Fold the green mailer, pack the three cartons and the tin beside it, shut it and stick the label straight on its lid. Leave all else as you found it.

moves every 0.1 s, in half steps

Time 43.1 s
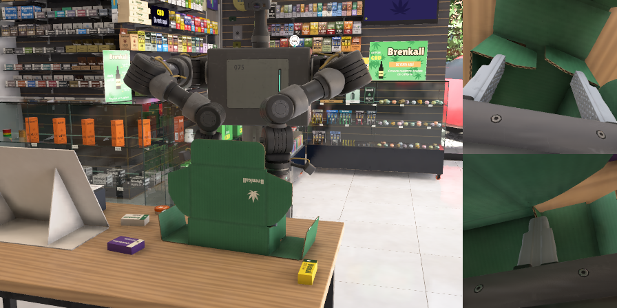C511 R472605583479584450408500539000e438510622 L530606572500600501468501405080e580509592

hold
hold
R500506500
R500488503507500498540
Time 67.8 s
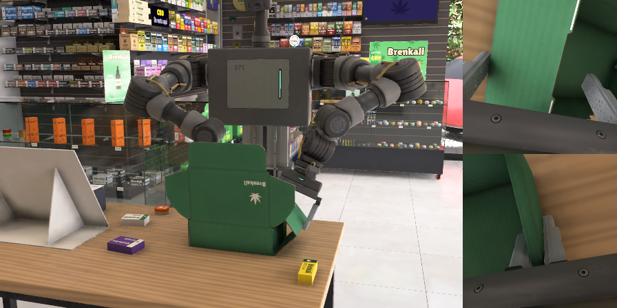C511 R477620587484590460407500536010e436526624 L534606574456587480412463531110e619515595

L460488479496496512500
L464492477497498513500
L470492474501498521500
L476494472504496531500
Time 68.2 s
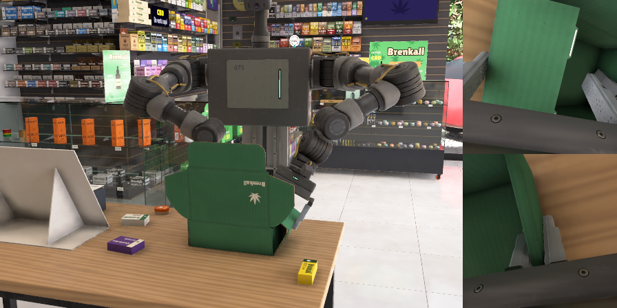C511 R477620587484590460407500537010e436526624 L528603571446582478417453529110e619517595

L485494473503494535500
L492492478501494534500
L494494485501496528500
L495496491503498522500
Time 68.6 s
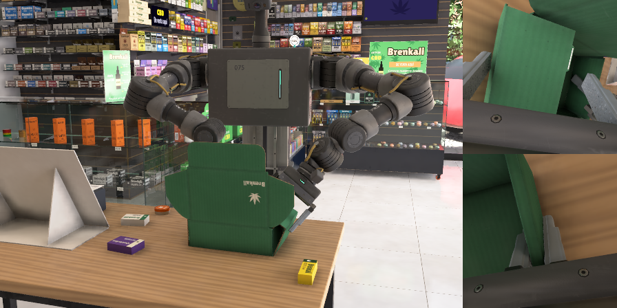C511 R477620587484590460407500537010e436526624 L527601568431569477427436526110e627525599

L496502495502498514500
L498504496502500507500
hold
L496504495502500501460
L496504495500500500460
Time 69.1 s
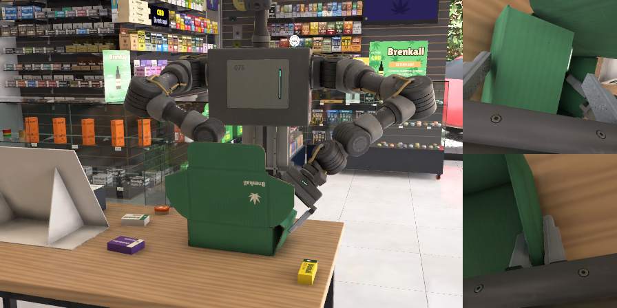C511 R477620587484590460407500537010e436526624 L527601568429566477430433525110e630527601

L496504495500500500460
hold
L496502495502500501471
hold
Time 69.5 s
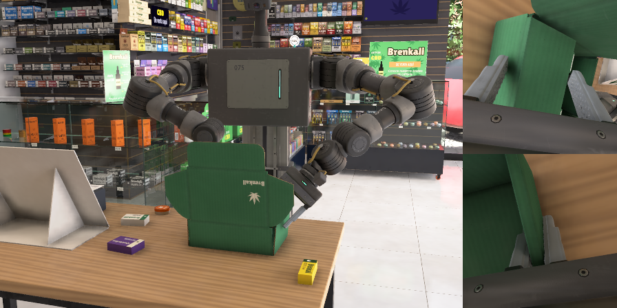C511 R477620587485590460407500537010e435526624 L527601568429566477430433525074e630527601

hold
hold
hold
hold
L499512494496498489500
